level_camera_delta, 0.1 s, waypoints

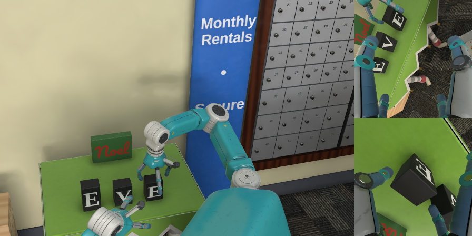R -43 1067 1302, -4 99 13, -96 0 -28, 83, tips 0 -48 123, 96 0 108, 0 48 123, -91 0 113. L -118 998 993, 17 67 72, 97 0 -23, 126, tips 0 73 123, 73 0 123, 0 -73 123, -73 0 123. Camera 1769, 2 53 85, 100 -4 0

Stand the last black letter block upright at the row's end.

R527450468502499500499t500500500i498500501m500500500r498500498 L500500500500500500500
